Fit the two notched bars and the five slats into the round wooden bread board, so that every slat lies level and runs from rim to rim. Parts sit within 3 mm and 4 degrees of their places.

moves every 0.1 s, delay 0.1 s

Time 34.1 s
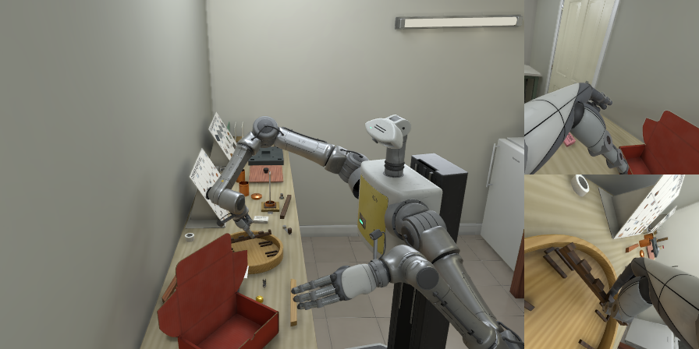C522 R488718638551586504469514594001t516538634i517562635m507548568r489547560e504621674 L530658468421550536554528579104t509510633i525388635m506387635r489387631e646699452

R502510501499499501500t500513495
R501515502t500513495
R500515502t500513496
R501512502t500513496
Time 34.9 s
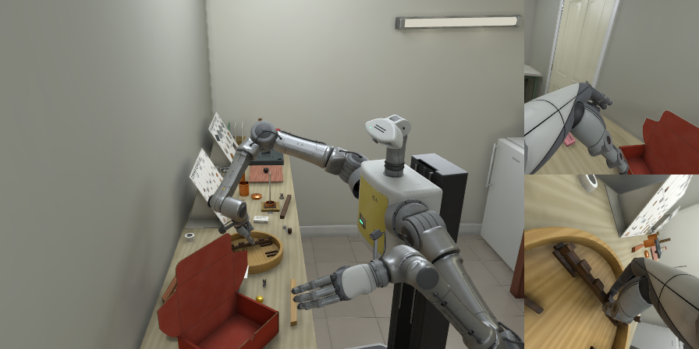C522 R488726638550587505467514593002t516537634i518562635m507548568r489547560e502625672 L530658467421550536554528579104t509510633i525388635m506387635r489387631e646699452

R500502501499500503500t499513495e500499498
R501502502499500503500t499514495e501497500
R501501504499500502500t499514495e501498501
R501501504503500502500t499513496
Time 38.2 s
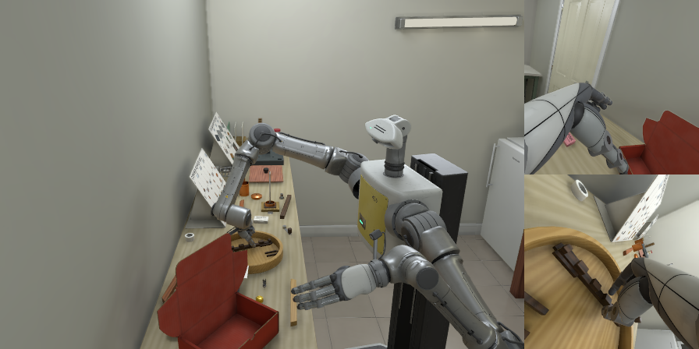C522 R488724637541589519466496594012t515531634i517571636m507547578r489543570e502621663 L530658467421550536554528579104t509510633i525388635m506387635r489387631e646699452

R490466497504491496500m500500502
R489473495505486496500
R489480494505483496500
R489484493505482497500e503489480
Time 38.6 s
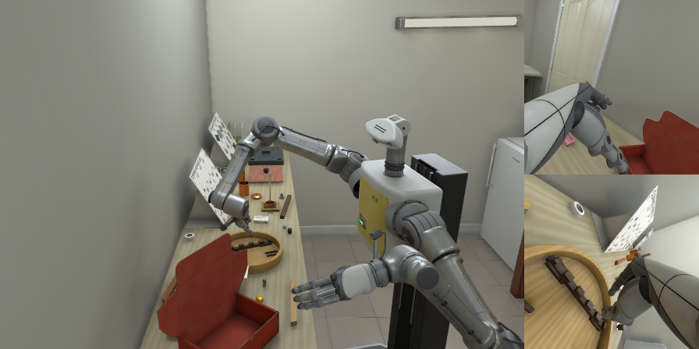C522 R484712636543586527455494589011t515531634i517570635m507547580r489543571e503616660 L530658467421550536554528579104t509510633i525388635m506387635r489387631e646699452

R490485493505481498500
R491487492505481499500
R491488491504481499500
R491489491503482500500
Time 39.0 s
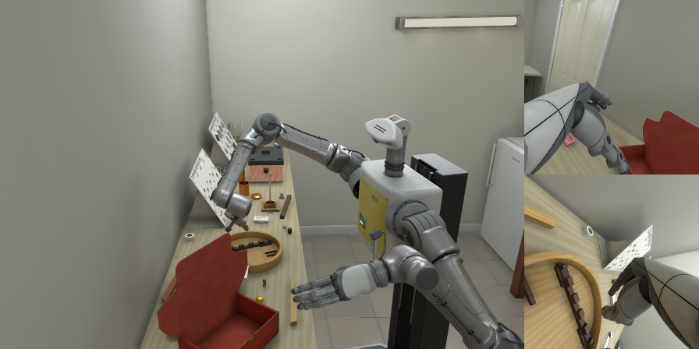C522 R479705633536582545432490573011t515531634i517570635m507547580r489543571e505611653 L530658467421550536554528579104t509510633i525388635m506387635r489387631e646699452

R492490491503482500500
R492491490503481501500
R493491488503481501500
R493492488502481501500
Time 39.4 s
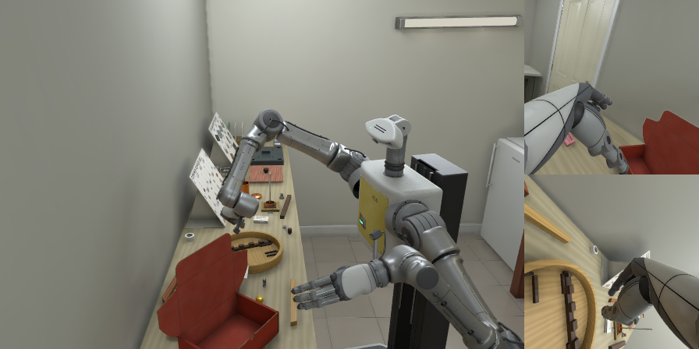C522 R474701628520579558413487548011t515531634i517570635m507547580r489543571e508606648 L530658467421550536554528579104t509510633i525388635m506387635r489387631e646699452

R493493488502481501500
R493494488501481501500
R493495487501481501500
R493495486501481502500
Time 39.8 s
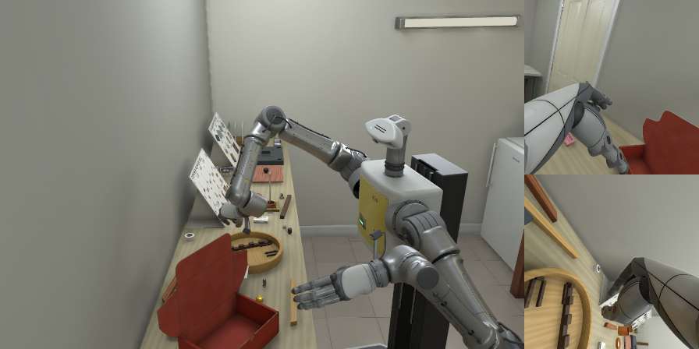C522 R470698624505577563404485525011t515531634i517570635m507547580r489543571e509603647 L530658467421550536554528579104t509510633i525388635m506387635r489387631e646699452

R493496486500481502500
R494497485499481502500
R494497485499481501500e505493500
R494498484499481501500
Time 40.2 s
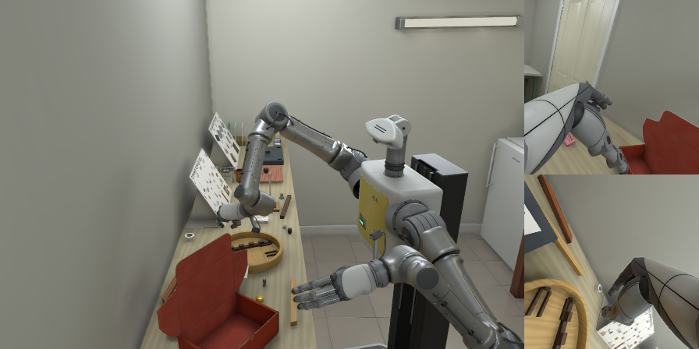C522 R465697616483577562402483494011t515531634i517570635m507547580r489543571e512599646 L530658467421550536554528579104t509510633i525388635m506387635r489387631e646699452

R494499484498482501500
R493499484498482501500
R493500484498481501500
R493501482497480500500
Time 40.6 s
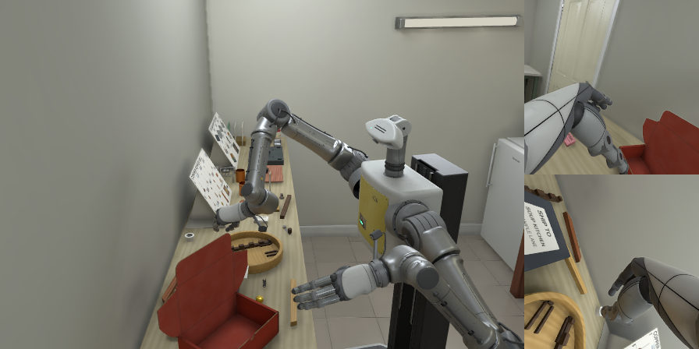C522 R461696608466577554407482468011t515531634i517570635m507547580r489543571e513597649 L530658467421550536554528579104t509510633i525388635m506387635r489387631e646699452

R493501482497481500500
R493502481497481500500
R493503481497481499500
R493504480496481498500
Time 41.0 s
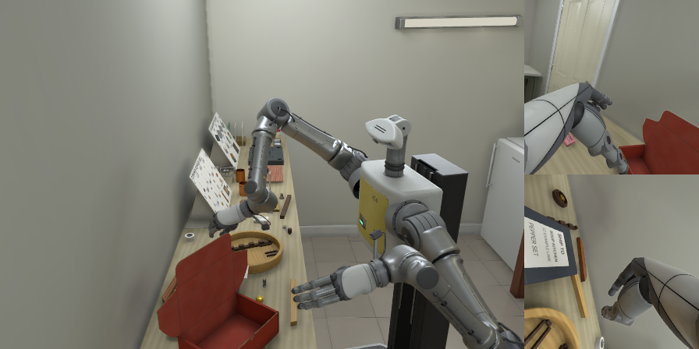C522 R458697599453579540419481444011t515531634i517570635m507547580r489543571e512598653 L530658467421550536554528579104t509510633i525388635m506387635r489387631e646699452

R492504480496482498500
R492505480496482498500
R492505479496481498500
R492506478497481497500
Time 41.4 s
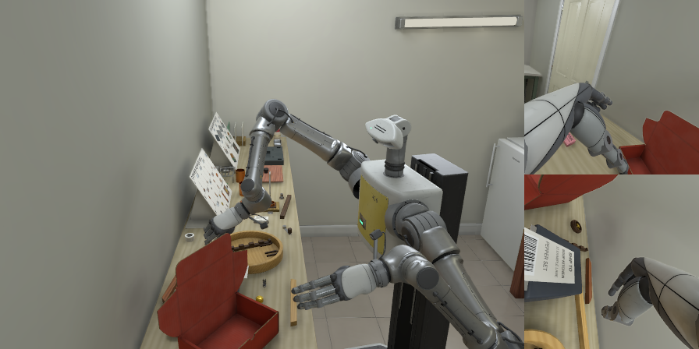C522 R454700589447582523437480425011t515531634i517570635m507547580r489543571e510601657 L530658467421550536554528579104t509510633i525388635m506387635r489387631e646699452

R492507477497481496500
R492508476497481496500
R491509475497482495500
R490509474497482495500e491514490
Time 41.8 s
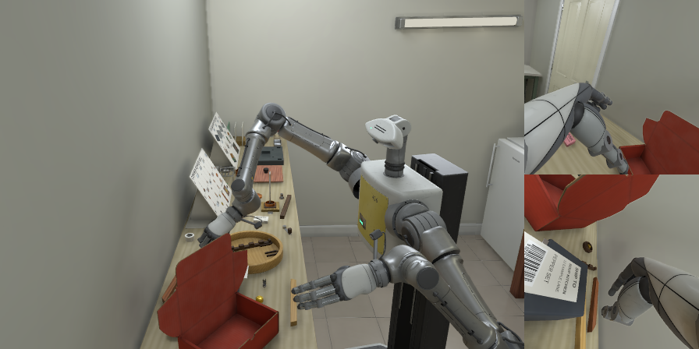C522 R450703578448585506458480411011t515531634i517570635m507547580r489543571e508605656 L530658467421550536554528579104t509510633i525388635m506387635r489387631e646699452

R491510474497482495500e492513482
R490512473497482494500
R490512472498482494500
R490512470498482494500
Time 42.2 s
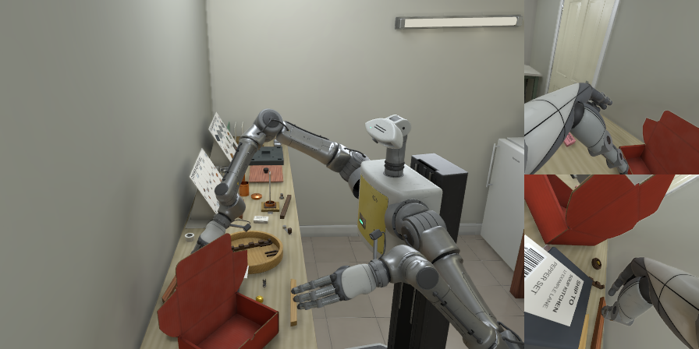C522 R446708567454589492478480404011t515531634i517570635m507547580r489543571e506608649 L530658468421551536554528579104t509510633i525388635m506387635r489387631e646699452

R491514470499482493500
R491516470500483493500
R492516472500485494500
R493516475500487495500
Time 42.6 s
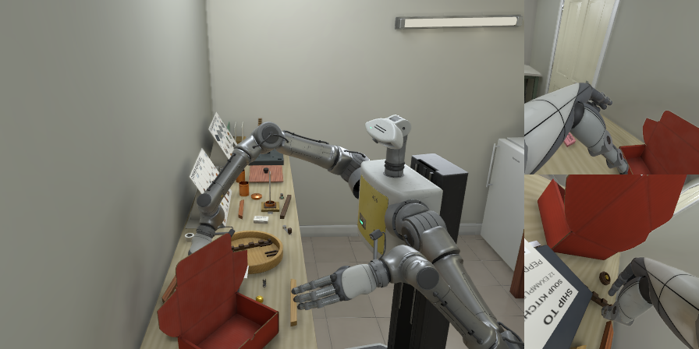C522 R442715552469593480505481402011t515531634i517570635m507547580r489543571e504620627 L530658467421551536554528579104t509510633i525388635m506387635r489387631e646699452

R495516480501490496500
R497516485501493497500
R499512491500496498500
R500505497
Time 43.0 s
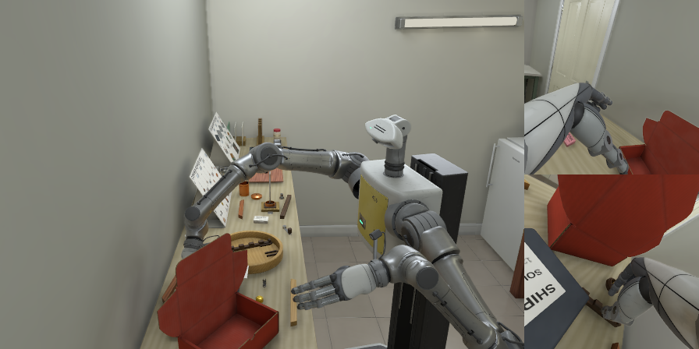C522 R440722543478595478517482403011t515531634i517570635m507547580r489543571e503633618 L530658467421550536554528579104t509510633i525388635m506387635r489387631e646699452

hold
hold
R502499501
R501502502
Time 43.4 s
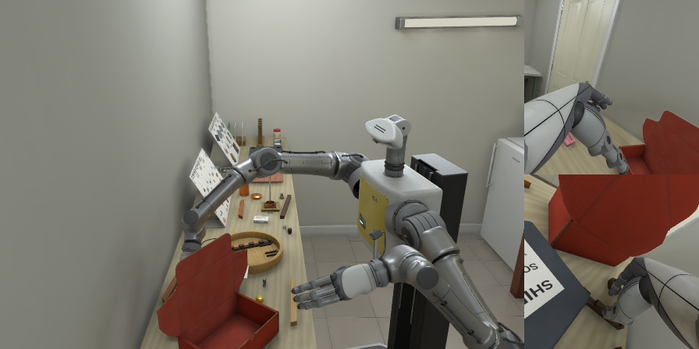C522 R440723543478595477517481403011t515531634i517570635m507547580r489543571e503633618 L530658468421550536554528579104t509510633i525388635m506387635r489387631e646699452

R501507503
R501512504
R501513503
R501511502
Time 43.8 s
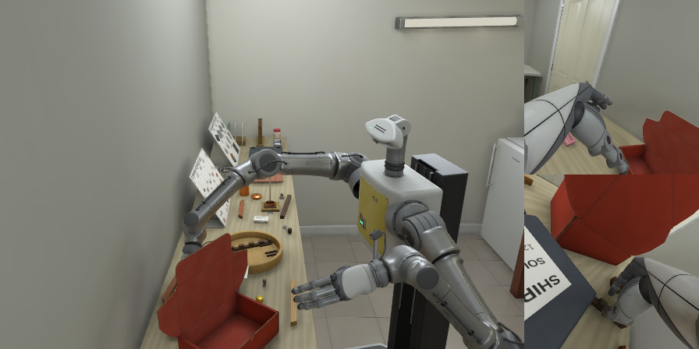C522 R440727543478595477517481403011t515531634i517570635m507547580r489543571e502636618 L530658467421550536554528579104t509510633i525388635m506387635r489387631e646699452

R501508501
R501505501
hold
R501501501
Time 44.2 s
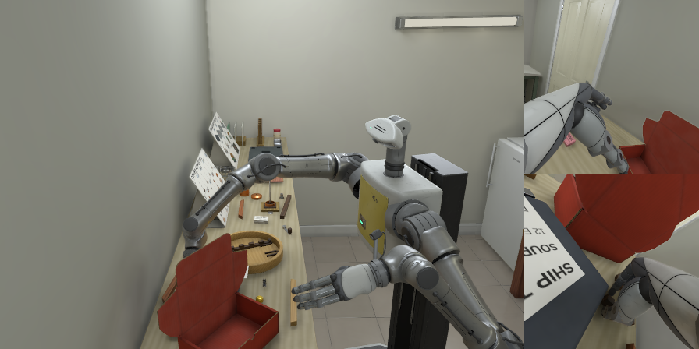C522 R440730543478595477517481403011t515531634i517570635m507547580r489543571e502638618 L530658467421550536554528579104t509510633i525388635m506387635r489387631e646699452

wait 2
Rt501504500i500497500
Rt501505500i500494500
Rt501505500i500496500
Rt501505500i501495500
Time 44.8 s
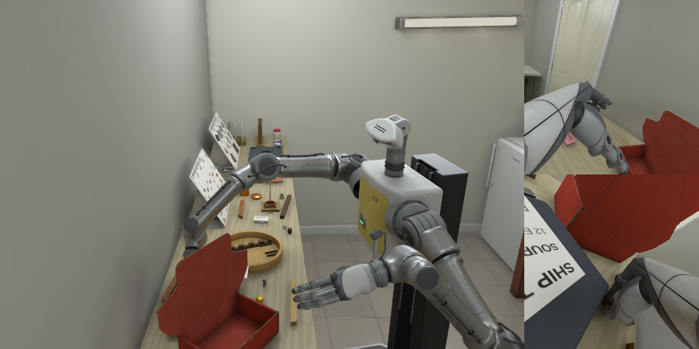C522 R440730543478595478517481403006t516534634i517567635m507547580r489543571e502638618 L530658468421550536554528579104t509510633i525388635m506387635r489387631e646699452

Rt501505500i501496500
Rt500503499i500497499
Rt501508497i501492497m500500498r500500498
Rt501513495i502488495m500500496r500500497
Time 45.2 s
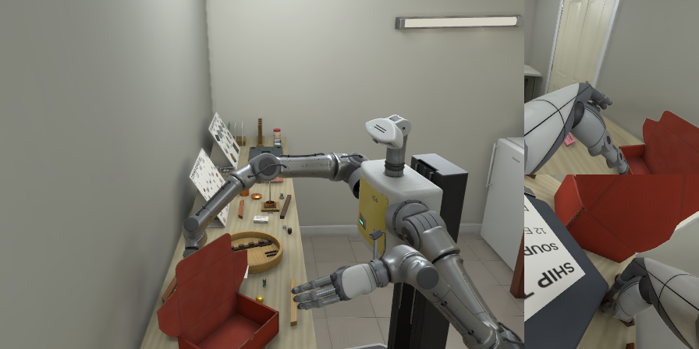C522 R440730543478595478517481403003t516537635i517564636m507547580r489543571e502638618 L530658467421550536554528579104t509510633i525388635m506387635r489387631e646699452

R501497501t501514495i502488496r500500497
R501492501t501513496m500500497r500500497
R501486501t500511497i501491497m500500497r500500497
R501483501t500506498i501495498m500500497r500500497
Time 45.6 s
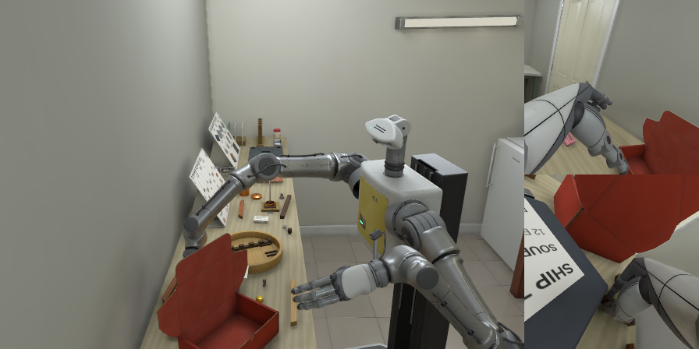C522 R439729543478595477517481403001t516538634i517563635m507547576r489544567e502636618 L530658467421550536554528579104t509510633i525388635m506387635r489387631e646699452

R501486502t500505499i501496499m500500497r500501497
R501492502t500505499m500500497r500501497
R501497501t500505499m500500497
Rt500506499m500501498r500501499
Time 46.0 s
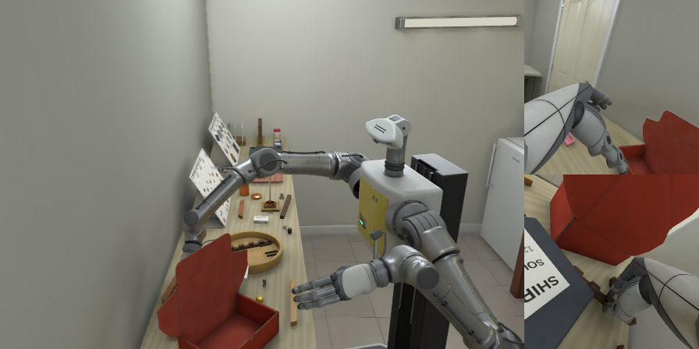C522 R440724543478595477517481403002t516537634i518563635m507547572r489544564e503634618 L530658467421550536554528579104t509510633i525388635m506387635r489387631e646699452

hold
hold
hold
R501498502
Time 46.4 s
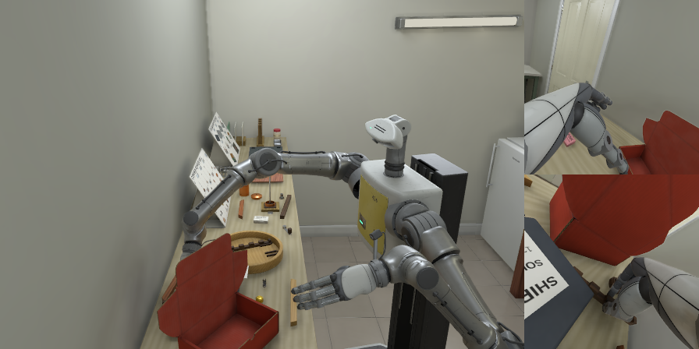C522 R440724543478595477517481403002t516537635i518563635m507548570r489545563e503634618 L530658467421550536554528579104t509510633i525388635m506387635r489387631e646699452

hold
R501498502
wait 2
R502487502
R503474504
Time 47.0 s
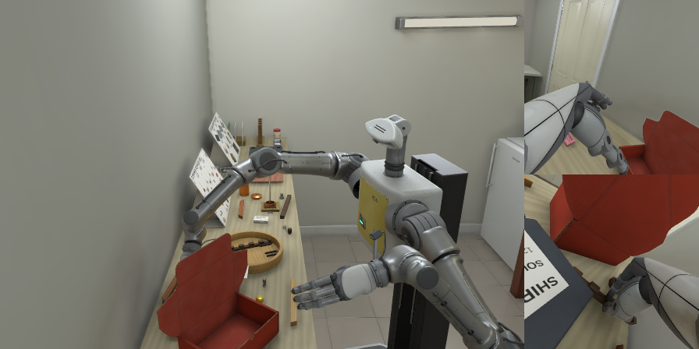C522 R440724543478595477517481403002t516537635i518563635m507548570r489545563e503633618 L530658467421550536554528579104t509510633i525388635m506387635r489387631e646699452

R505462507500499500500t501507498i501494499
R508455512501499500500i500495499
R511451519502499500500t501507498i501494498
R516452525502498500500t501508497i501492497m500500499r500501499
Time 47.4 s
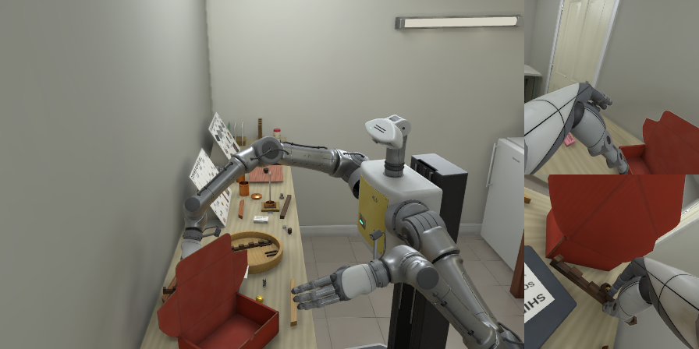C522 R442707547477595478518482403002t516538634i517564636m507548570r489545563e507616623 L530658467421550536554528579104t509510633i525388635m506387635r489387631e646699452

R520457532503498500500t501510497i501491497
R523463538504498499500t501511497i501490497m500500498r500501498
R526469542504498499500t501513496i501489496
R527476545504497499500t501514495i502487495
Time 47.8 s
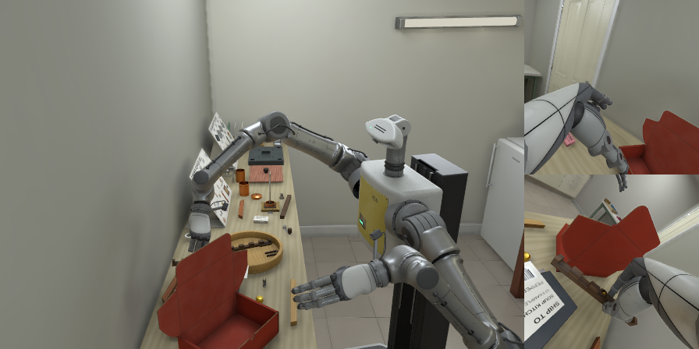C522 R450690560478596481521486403001t516538634i517563635m507548569r489546561e515597635 L530658467421550536554528579104t509510633i525388635m506387635r489387631e646699452

R529483546504497500500t501514495
R529489548505497500500t501514496e520473524
R530495549505497500500t501514495i502488496
R531501549505497499500t501514495
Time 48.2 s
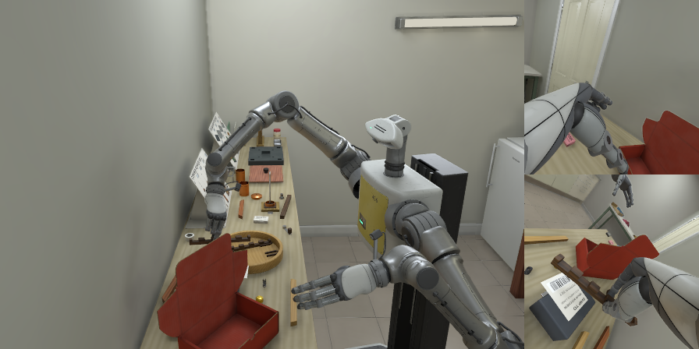C522 R462684580477596485524491403001t516538634i517563635m507548568r489547560e523584648 L530658468421550536554528579104t509510633i525388635m506387635r489387631e646699452

R530508549505497499500t501514495
R529515548505497500500t501513496e508494533
R527523545505497500500t501513496e502502536
R525529541504497500500t501513496e498508533
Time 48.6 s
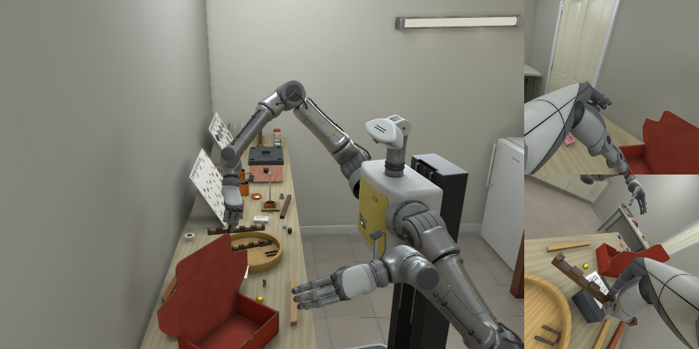C522 R475689599477597490528497404001t517538634i517563635m507548568r489547560e528581663 L530658467421550536554528579104t509510633i525388635m506387635r489387631e646699452

R521536536504498500500t501513496e492514525
R518541529503498500500t501514496e487518518
R512541519502499500500t501514496
R508538512t501511496i502490496
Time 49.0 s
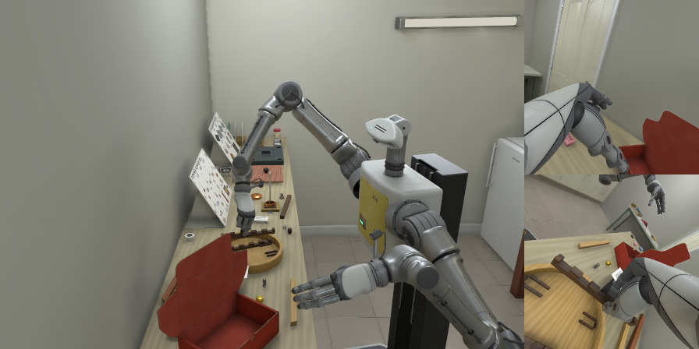C522 R483705613478597494531501405001t516538634i517563635m507548568r489547560e523588672 L530658468421550536554528579104t509510633i525388635m506387635r489387631e646699452

R504531506501500500500t501513496i502488496e483519496
R502524503t501514495i502487496e486515491
R501512501t501511496i502490497
R501504501t500507498i501494498
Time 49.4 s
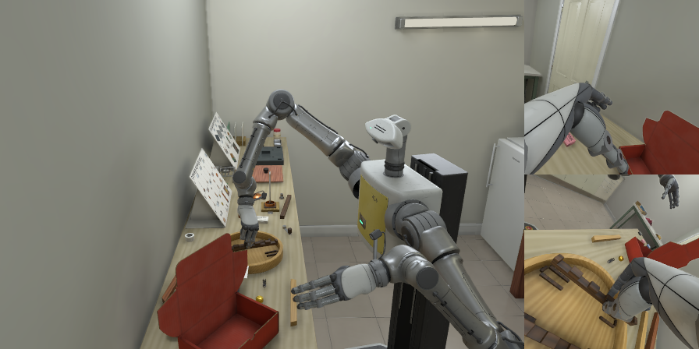C522 R485717615478597495531502405001t517538634i517563635m507548568r489547560e518594671 L530658467421550536554528579104t509510633i525388635m506387635r489387631e646699452

Rt500505498i500495498
Rt500506498m500500501r500499501
R501500501t500506498
R500506501502500500500t500506499i501495499m499500502r500499502
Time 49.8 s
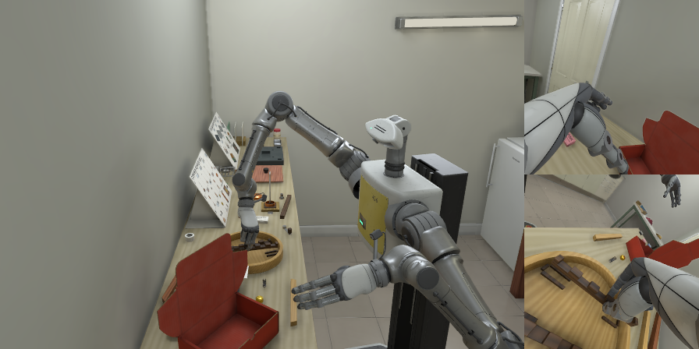C522 R485717615478597495531502405002t516537634i517563635m507548569r489546561e518594671 L530658468421550536554528579104t509510633i525388635m506387635r489387631e646699452

R500512501504500500500
R500515501
R501514501e491510493
R500510502e493508495
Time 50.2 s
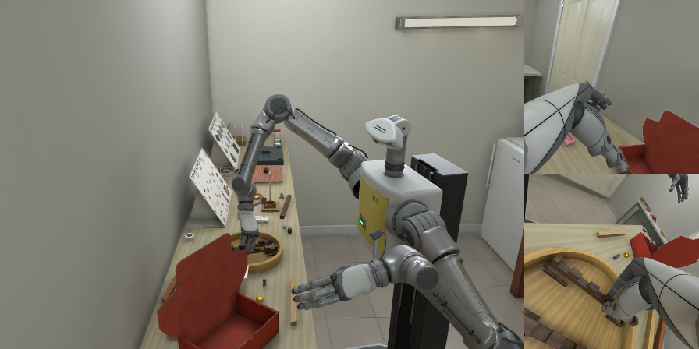C522 R485723615478598499531506405002t516538634i517564635m507548570r489545563e515597667 L530658467421550536554528579104t509510633i525388635m506387635r489387631e646699452

R501506502
R503503502
R504501502
R502501501500500498500
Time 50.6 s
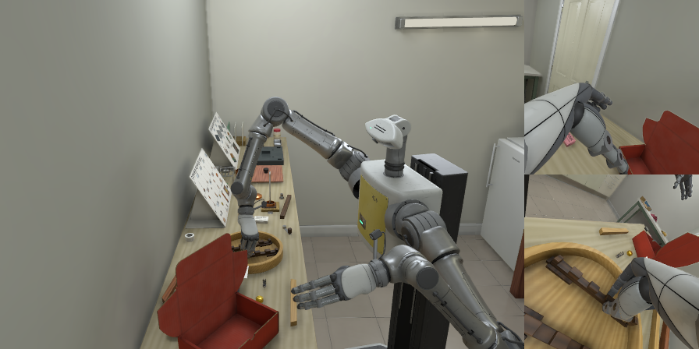C522 R485725615478597499531506405002t516538634i517564635m507548570r489545563e514599667 L530658467421550536554528579104t509510633i525388635m506387635r489387631e646699452

R501502501501500496500
R500503499
R501502498500500499500
R500501500495500498500t500506498
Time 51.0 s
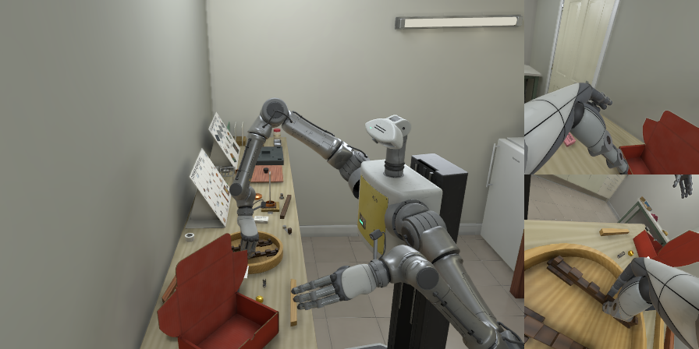C522 R485727615481598500531506405002t516538634i517564635m507548570r489545563e513600665 L530658467421550536554528579104t509510633i525388635m506387635r489387631e646699452

R500500503490500496500t500506498
R499501506488500496500t500507498
R499502506490500496500t500507498i500494498
R499501504494500498500t500506498i500495498
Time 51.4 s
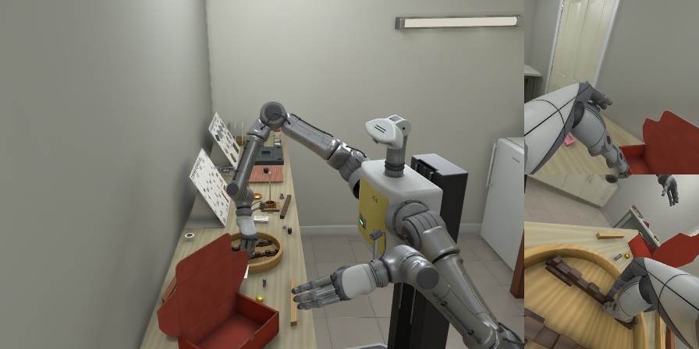C522 R485727615486598487531492405002t516538634i517564635m507548570r489545563e511607677 L530658468421550536554528579104t509510633i525388635m506387635r489387631e646699452

Rt500506498i501493498
Rt500507498i501491497m500500499r500501499
Rt500505498i501493498
R501500501t500505498i501494498
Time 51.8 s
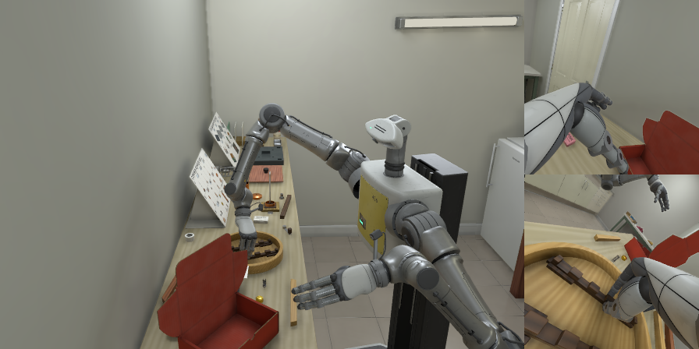C522 R485727615487598484531488406002t516538634i517564635m507548570r489546562e511608678 L530658467421550536554528579104t509510633i525388635m506387635r489387631e646699452

Rt500505498m500500501
Rt500503499i500497499
R500499502t500500501i499500500m500500499
R500499503i500501500m500500499
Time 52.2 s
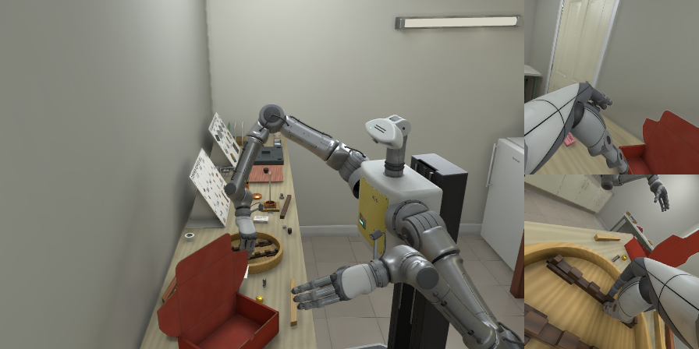C522 R485728615487598484531488406002t516538634i517564635m507548570r489546562e511608678 L530658467421550536554528579104t509510633i525388635m506387635r489387631e646699452

Rt500499500
Ri500501500
Rt500498500
Rt499495500i499504500m500500501r500500501
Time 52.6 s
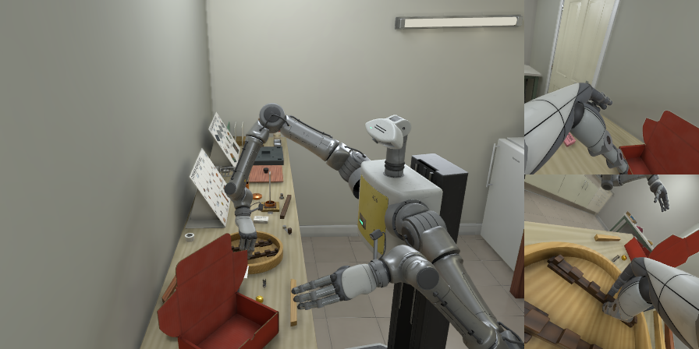C522 R485727616487598484531488406004t516537634i517566636m507548569r489546562e511608679 L530658467421550536554528579104t509510633i525388635m506387635r489387631e646699452

Rt499494500i499506499m500498504r500498505
Rt499495500m500498505r500499506
Ri500502500m500500503r500499506
Rm500500502r500499505
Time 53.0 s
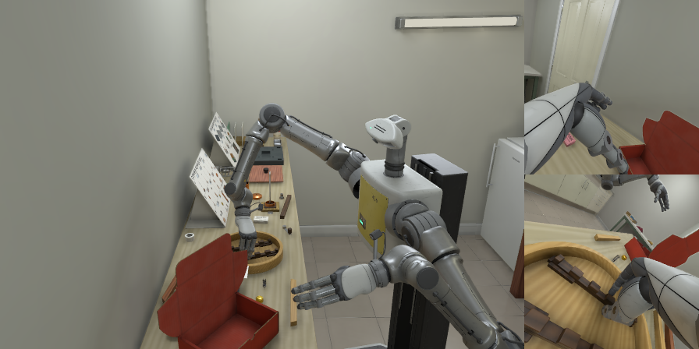C522 R484728616487598484531488406012t515531634i516572635m507546573r489545567e511608679 L530658467421550536554528579104t509510633i525388635m506387635r489387631e646699452

Rt500499500m500500502
hold
Rm500500502
R500498501t500498500i500501500m500500502
R501488501t499496500i500504500m500500502
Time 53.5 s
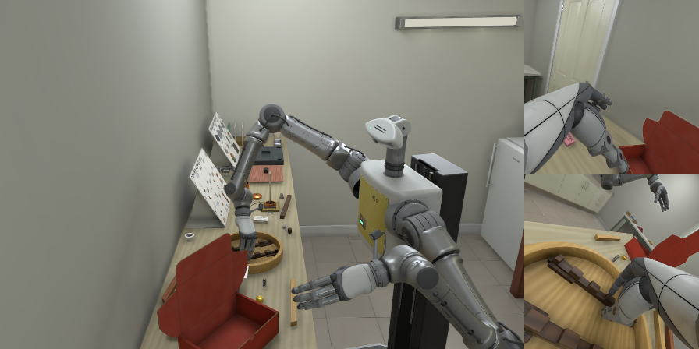C522 R485727616487598484531488406013t515530634i516572635m507546576r489544571e511608678 L530658467421550536554528579104t509510633i525388635m506387635r489387631e646699452

R502478499500499500500m500500502
R509472490500494502500m500500502
R516473479500489504500m500500502
R521478471499485505500m500501502
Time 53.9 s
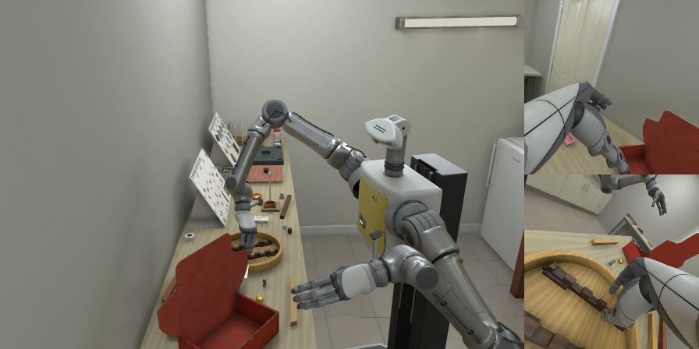C522 R487719613486598483537489408019t515526634i516576635m507546578r489544571e516599675 L530658468421550536554528579104t509510633i525388635m506387635r489387631e646699452

R523485468499482505500
R524491467499481505500
R523494468498482505500e497495472
R524495468497482505500e497496469
